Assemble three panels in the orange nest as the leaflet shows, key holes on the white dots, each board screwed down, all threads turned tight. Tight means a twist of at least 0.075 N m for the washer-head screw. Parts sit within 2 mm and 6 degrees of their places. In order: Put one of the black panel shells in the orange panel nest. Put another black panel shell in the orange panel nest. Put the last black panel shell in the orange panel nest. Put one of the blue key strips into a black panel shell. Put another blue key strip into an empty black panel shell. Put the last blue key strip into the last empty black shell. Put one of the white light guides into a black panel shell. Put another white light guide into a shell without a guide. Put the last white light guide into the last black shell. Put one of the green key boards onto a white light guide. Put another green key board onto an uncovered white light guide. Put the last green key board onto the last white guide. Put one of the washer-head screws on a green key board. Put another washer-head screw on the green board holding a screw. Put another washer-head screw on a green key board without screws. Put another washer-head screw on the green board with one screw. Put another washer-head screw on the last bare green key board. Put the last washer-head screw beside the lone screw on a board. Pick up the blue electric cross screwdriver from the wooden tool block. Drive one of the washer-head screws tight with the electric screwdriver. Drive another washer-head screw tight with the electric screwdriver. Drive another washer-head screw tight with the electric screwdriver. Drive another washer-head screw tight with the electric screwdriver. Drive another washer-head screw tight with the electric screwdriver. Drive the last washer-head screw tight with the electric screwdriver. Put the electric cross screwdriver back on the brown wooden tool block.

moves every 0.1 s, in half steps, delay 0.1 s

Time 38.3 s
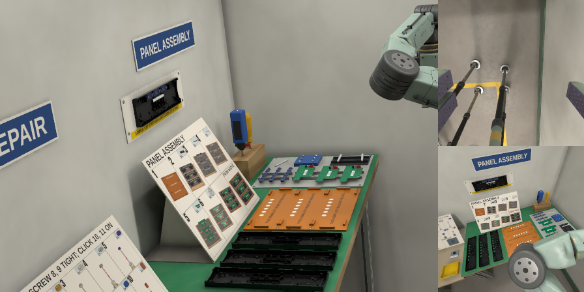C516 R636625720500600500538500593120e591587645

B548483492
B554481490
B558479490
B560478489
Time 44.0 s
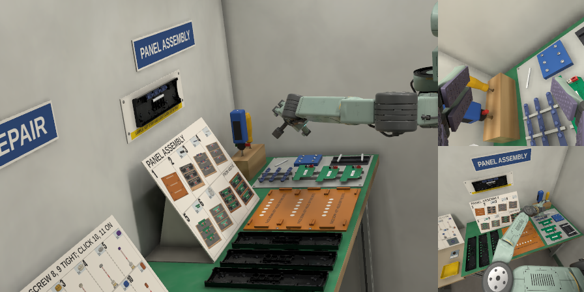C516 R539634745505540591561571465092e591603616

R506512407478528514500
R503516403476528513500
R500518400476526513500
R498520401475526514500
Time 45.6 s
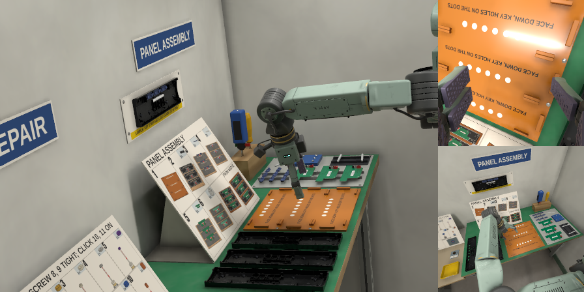C516 R530655657517595525486527405092e605593612

R457522410476516522500
R459518420477516520500
R466514434481512515500
R471510450485510513500
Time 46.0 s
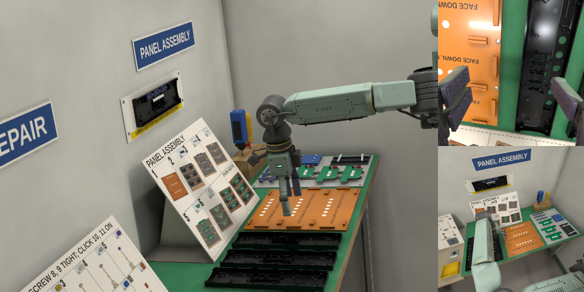C516 R522660638506600507473508404092e606593612

R478506463488508510500
R487502480
hold
R499502502499500502500
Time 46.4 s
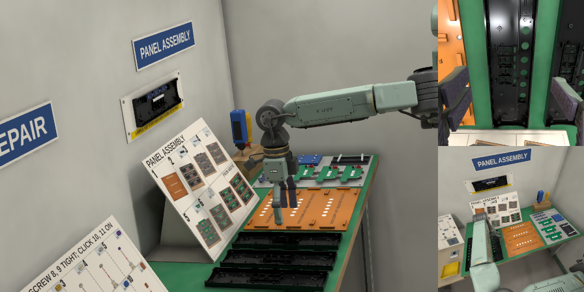C516 R518661631501600500468501405092e606593612

hold
R500500500
R500502500
R499516502
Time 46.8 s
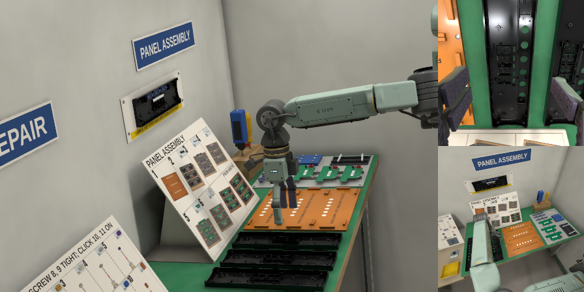C516 R518661631500600500468500405092e606593612

R501534503
R501544503
R499544502
R499540502
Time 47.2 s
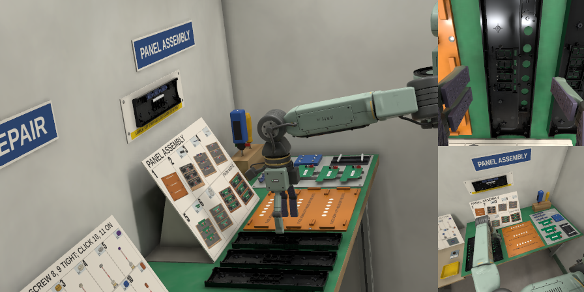C516 R518669631500600500468500405092e605597611

R499538502
R500534500
R501530498
R500518500
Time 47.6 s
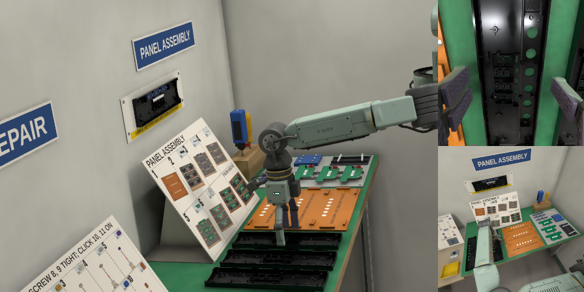C516 R518677631500600500468500405092e605600610

hold
hold
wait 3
R501498498
hold
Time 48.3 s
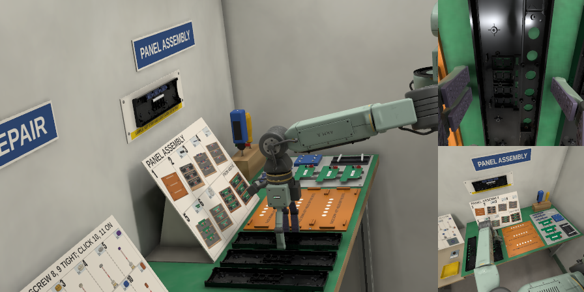C516 R518677631500600500468500405092e605601610

hold
hold
R500500500500500500477
hold
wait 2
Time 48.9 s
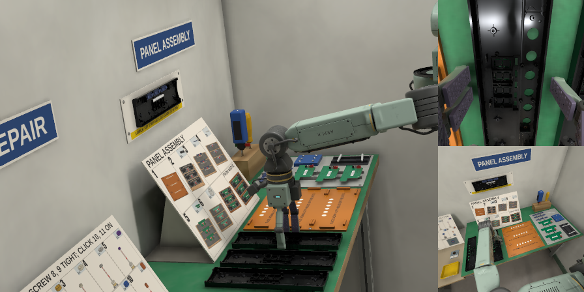C516 R518677631500600500469500405088e605601610

hold
hold
hold
R500502500500500500494
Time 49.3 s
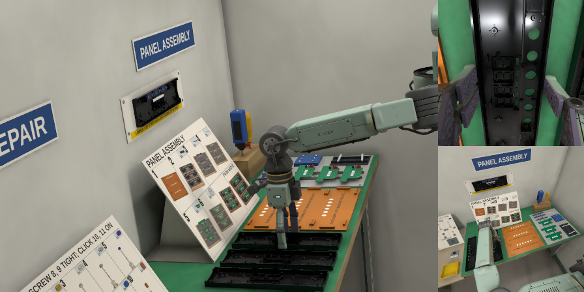C516 R518677631500600500468500405074e605601610

hold
hold
R500490500
R502470501
R503456508500506500500
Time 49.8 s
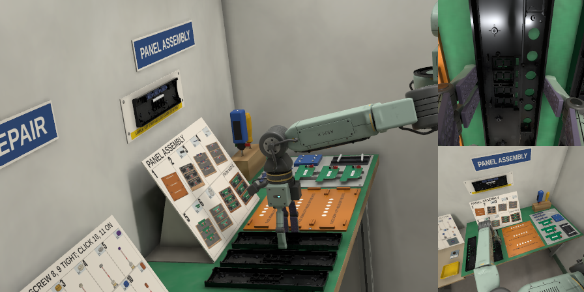C516 R518676631500600500469500405074e605599610

R506456523500518500500
R509470536500530500500
R513486542500536500500
R514498545501536498500
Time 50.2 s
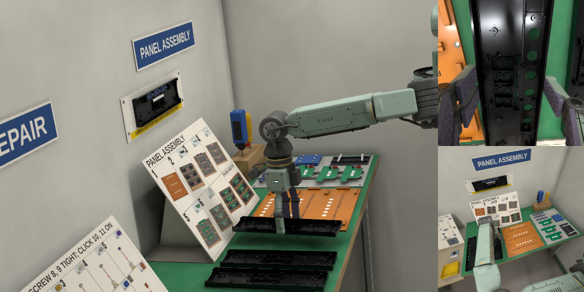C516 R520668637500600500454500411073e606596611

R513500546500538500500
R511500546500538500500
R511500546500538500500
R510502547501536498500
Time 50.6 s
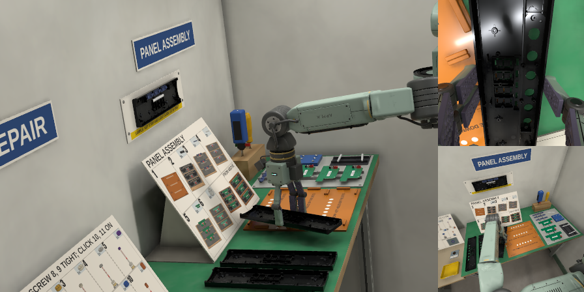C516 R522668646500600499431500428073e605596611

R508502546501536498500
R504500546502536501500
R500500549502538501500
R498502550500538500500
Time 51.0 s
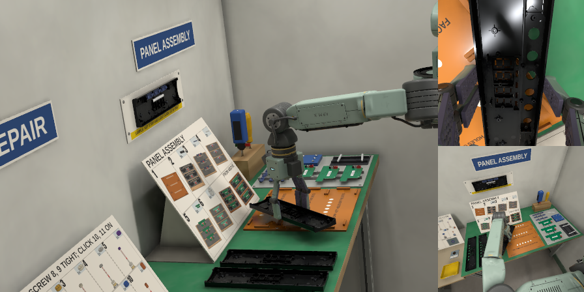C516 R524668657500600500414500450073e601597612

R495504551500538500500
R492502552500536500500
R490502553500536500500
R487504554500538500500
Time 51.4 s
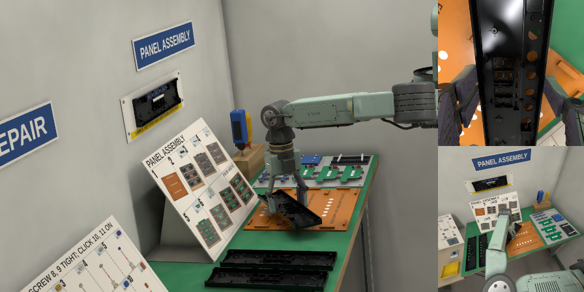C516 R522669668500600500403500476073e594599615

R484504555500538500500
R482504556500538500500
R482504556502538501500
R483504556502536501500
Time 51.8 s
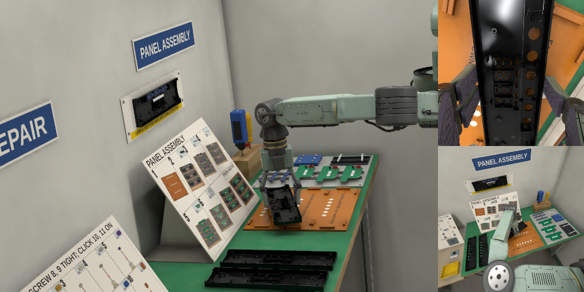C516 R519670680500600500400500505073e584601620

R484504550500534500500
R486504542500528500500
R490502533500522500500
R495500520500512500500
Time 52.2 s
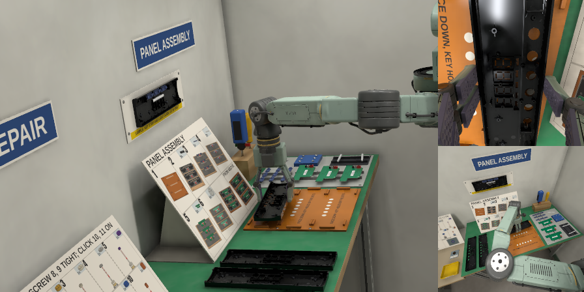C516 R515671690500600500404500528073e577602626

hold
hold
hold
hold
hold
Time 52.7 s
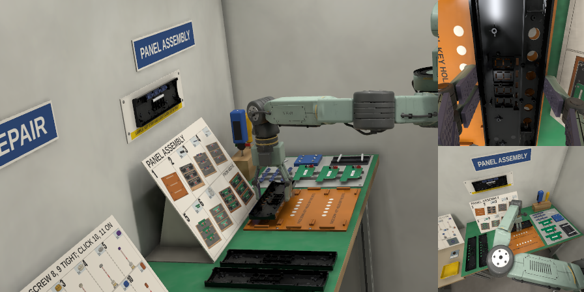C516 R515671692500600500405500531073e577603626

R500510500501502503500
R500520500
R500522500
R500520500
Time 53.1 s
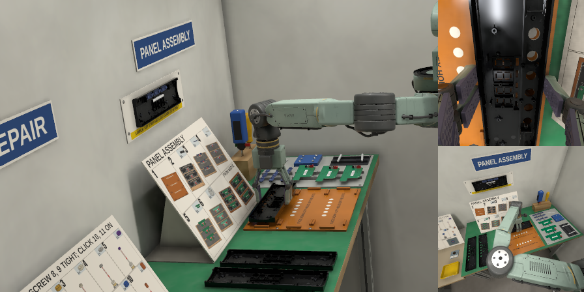C516 R515674692499600500405499532073e577604626

R500512500
hold
hold
R500500500500500500510
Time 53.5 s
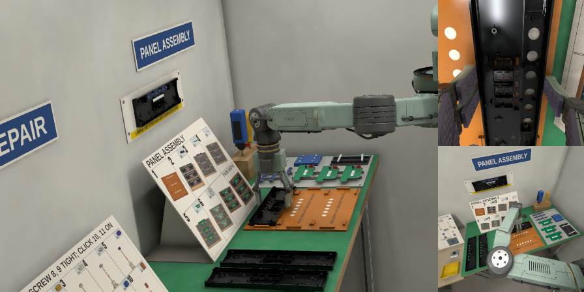C516 R515676692499600500405499532074e577605625

R500500500500500500504
hold
hold
hold
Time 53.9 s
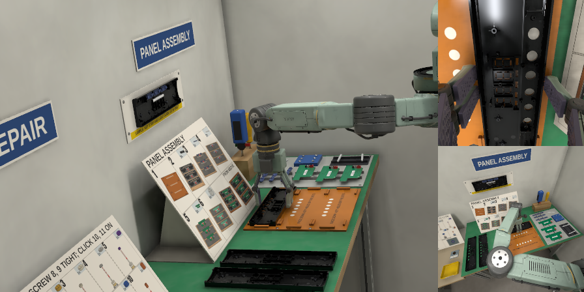C516 R515676692499600500405499532078e577605625

hold
R500488500
R500470500
R498460486500492500500
R497466461500480500500
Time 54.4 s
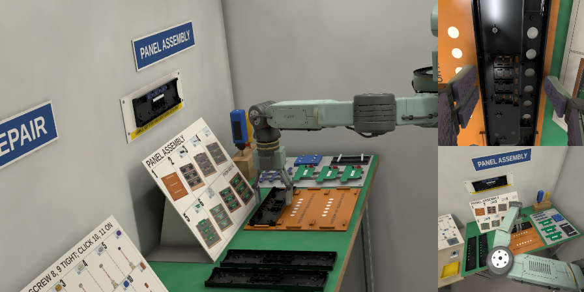C516 R515671691499600500405499531078e578602625

R496476440500468500500
R496488431500464500500
R497496429500462500500
R496498427500462500500
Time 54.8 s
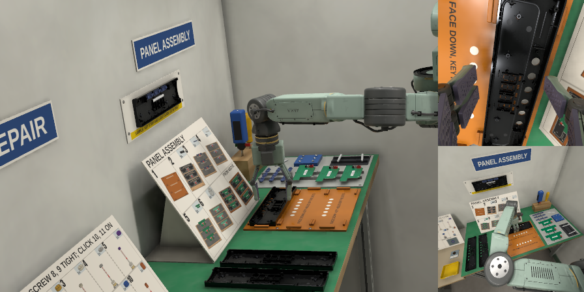C516 R514667679499600500400499508078e585600620

R495498428498462499500
R495498428498462499500
R496498431500464500500
R495496428500462500500
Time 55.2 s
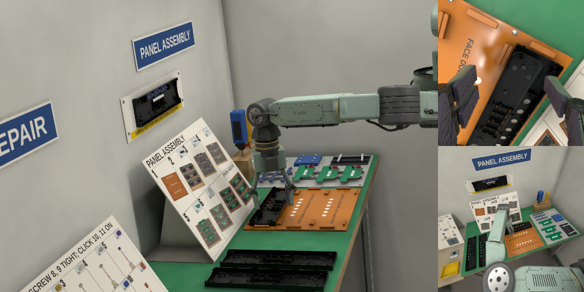C516 R513667663499600500402499480078e592599616

R496498431500464500500
R495498428500462500500
R495498428500462500500
R495498428500462500500
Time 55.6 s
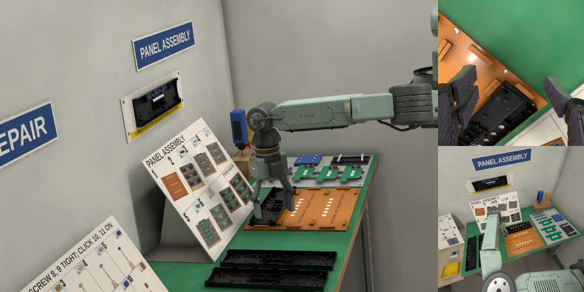C516 R513666648499600500412500453078e597599614

R496498431498464499500
R495498428498462499500
R496498431500464500500
R497498429500464500500
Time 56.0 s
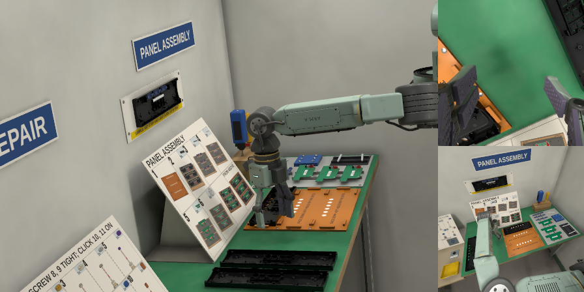C516 R512666633500600500428500431078e600599612

R495496428500462500500
R495496428500462500500
R495498433500464500500
R496500436497466501500
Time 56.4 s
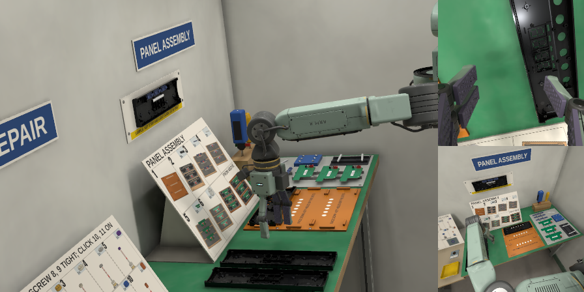C516 R511665617500600501450501414078e601600612

R496498445497470501500
R498498459500478500500
R498498477500488500500
R500500491
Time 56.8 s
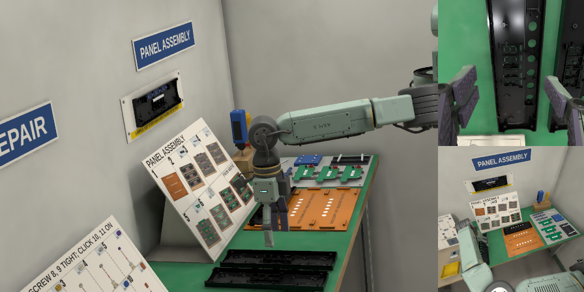C516 R511665607500600501468501405078e601600612

hold
hold
hold
R500514500500500500514
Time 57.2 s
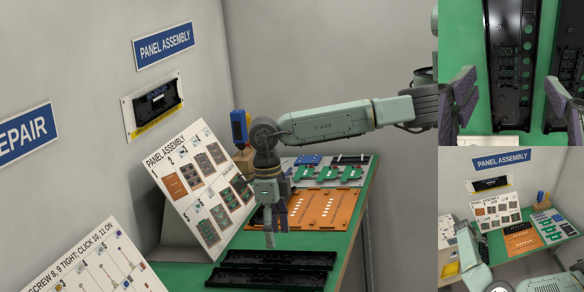C516 R511664606500600500468500405078e601600612

R500528500
R501536498
R501534498
R501530498
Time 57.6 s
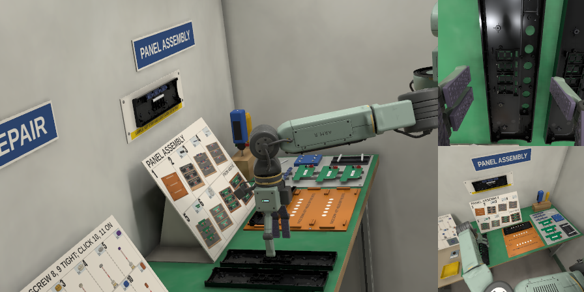C516 R511671606500600500468500405092e601603611

R500528500
R500526500
R500522500
R500512500
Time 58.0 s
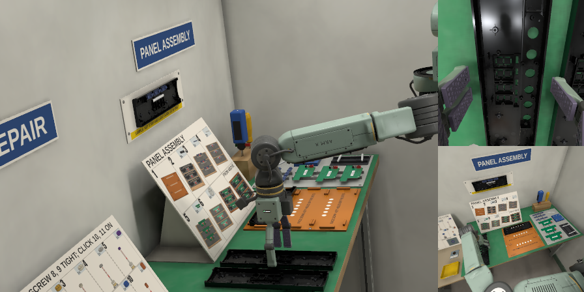C516 R511677606500600500468500405092e600606610

R500504500
hold
hold
R500500500500500500477
hold
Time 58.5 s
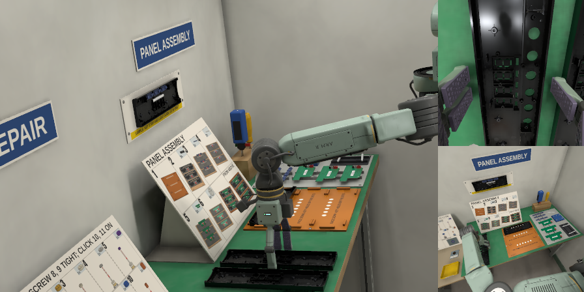C516 R511677606500600500468500405090e600606610

hold
hold
hold
hold
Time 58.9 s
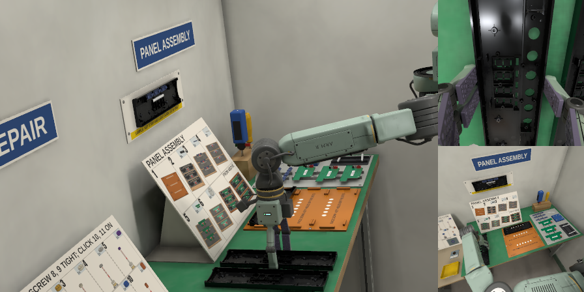C516 R511677606500600500468500405074e600606610

hold
R500500500500500500494
R500488500
R500468500
R509456509500506500500
R527458527500518500500
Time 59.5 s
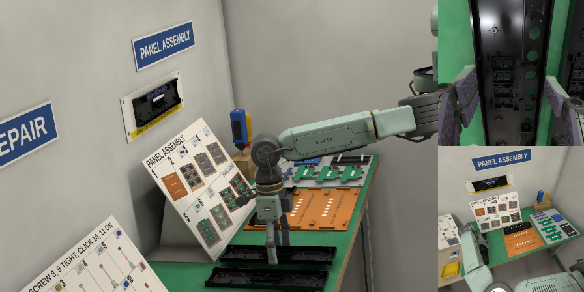C516 R511673606500600500468500405073e601605610

R546470543500528500500
R554486549501534498500
R557498552501538498500
R558500555501540498500
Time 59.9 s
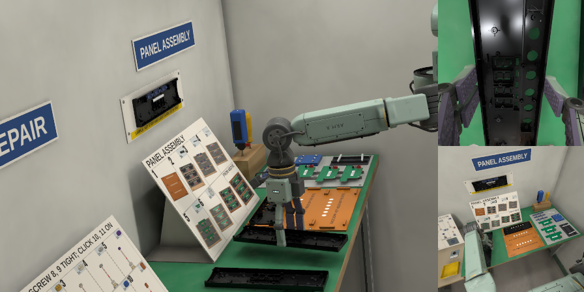C516 R522668617500600499445499416073e612599608

R556500554501538498500
R555500556503538499500
R548502557503536499500
R542502559501538498500
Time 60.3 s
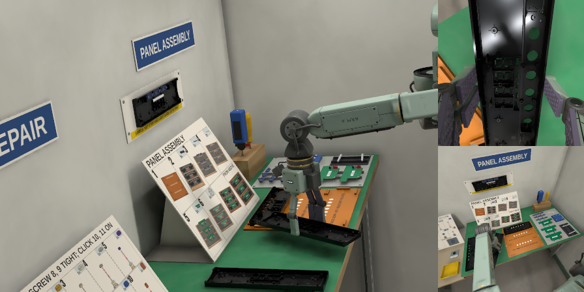C516 R533668629500600500424500435073e621597606

R536502562501538498500
R529502563501538498500
R523502567500538500500
R517502566500536500500
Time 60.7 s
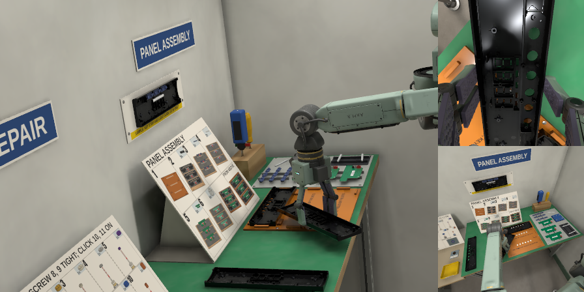C516 R540668643500600499409500460073e622597606

R508502569503538499500
R502504572503538499500
R497504574500536500500
R492504576500538500500
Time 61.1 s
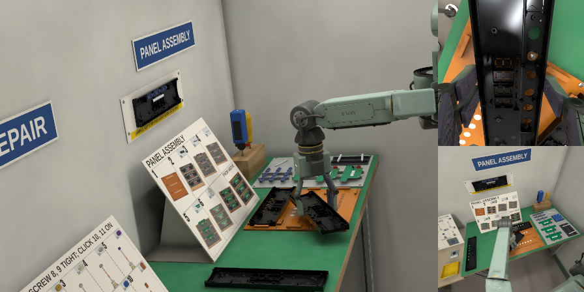C516 R541669658500600500401500486073e615598608

R489504577500538500500
R486504578500538500500
R487504576502536501500
R487504572502534501500
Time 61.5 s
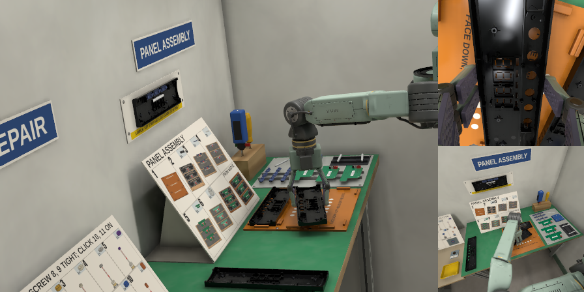C516 R538670674500600499401500515073e602599612

R488504561500530500500
R491502545500522500500
R497502525502512501500
R499500511
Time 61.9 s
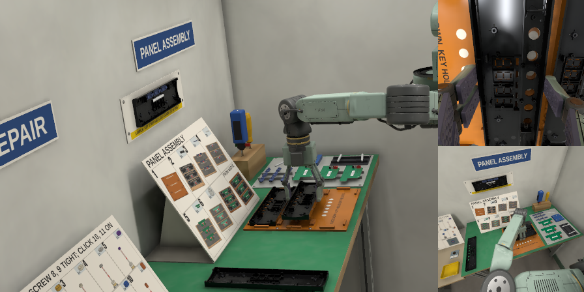C516 R536671684500600500405500531073e593600615

hold
hold
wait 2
R500510500
R500522500
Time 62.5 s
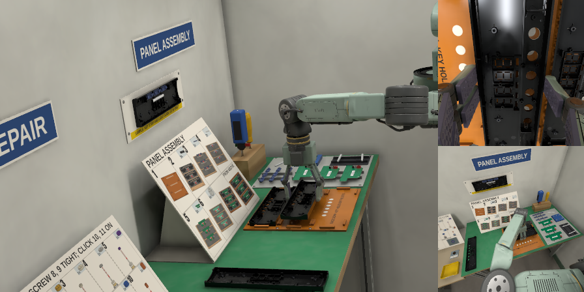C516 R536671685499600500405499531073e593600615

R500524500
R500518500
R500510500
R500504500
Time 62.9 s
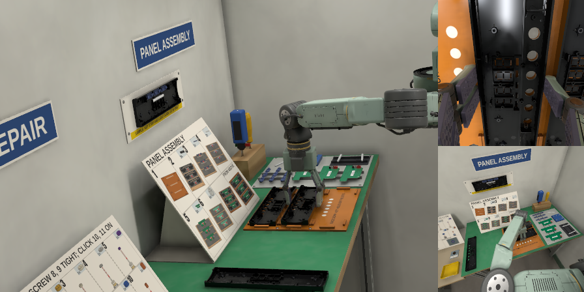C516 R536676685500600500405500531073e593602615

hold
hold
R500500500500500500510
R500500500500500500504
hold
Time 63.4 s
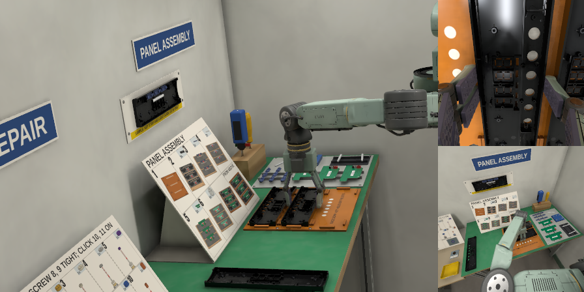C516 R536676685500600500405500531075e593602615

hold
hold
hold
R500490500
R500470500
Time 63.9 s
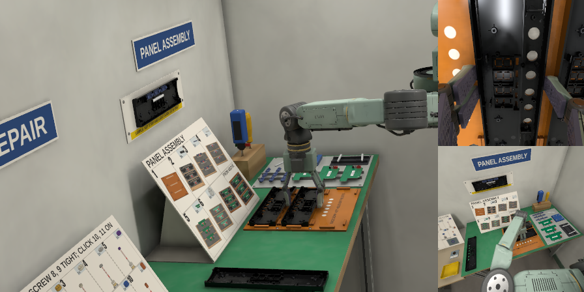C516 R536675685500600500405500531078e593602615

R495460484500494500500
R485464454500480500500
R475476429500468500500
R473488420501464498500
